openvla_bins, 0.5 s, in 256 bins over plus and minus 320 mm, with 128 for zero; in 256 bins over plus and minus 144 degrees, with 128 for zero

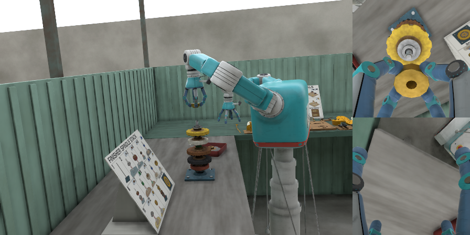R 359 18 2140, 7 98 17, -43 18 -88, 126, tips 0 -73 123, 73 0 123, 0 72 123, -72 0 123. L 89 -60 1448, 8 98 17, 3 17 -99, 33, tips 0 23 122, 23 0 122, 0 -23 122, -24 0 122. Base. Camera 1324, -7 -98 -17

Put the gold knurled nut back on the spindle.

128 128 128 128 128 128 255 128 128 128 128 128 128 128 128 128 128 128 128 129 132 131 128 128 128 36 128 128 128 128 128 128 128 128 128 128 128 128 128 128 128
